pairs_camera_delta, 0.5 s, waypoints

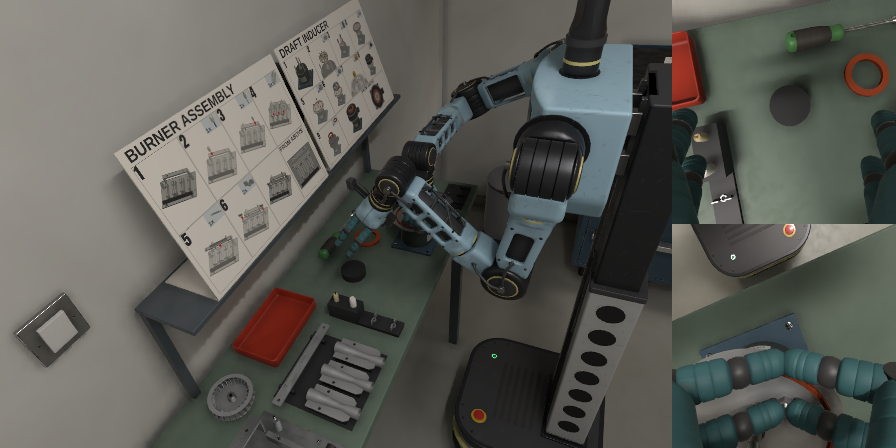R 242 10 1216, 18 80 57, -75 49 -45, 0, tips 19 -6 108, 19 6 108, -19 9 109, -19 -8 109. L 62 19 1082, -26 51 82, 65 -54 54, 112, tips 19 66 131, 19 -66 131, -19 -66 131, -19 66 132. Base. Camera 876, -13 -78 -62

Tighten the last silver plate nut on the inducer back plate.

R: position x=-17 y=+6 z=-1 rotation rx=+6.5 ry=+40.8 rz=+32.7 thumb thumb_x=+0 thumb_y=+5 thumb_z=-4 index index_x=+0 index_y=-9 index_z=-7 middle middle_x=+0 middle_y=-12 middle_z=-8 ring ring_x=+0 ring_y=+12 ring_z=-8 | L: position x=+0 y=+0 z=+0 rotation rx=-0.1 ry=+0.0 rz=+0.0 thumb thumb_x=+0 thumb_y=+0 thumb_z=+0 index index_x=+0 index_y=+0 index_z=+0 middle middle_x=+0 middle_y=+0 middle_z=+0 ring ring_x=+0 ring_y=+0 ring_z=+0 | base forward=+0 left=+0 turn_left=+0.0
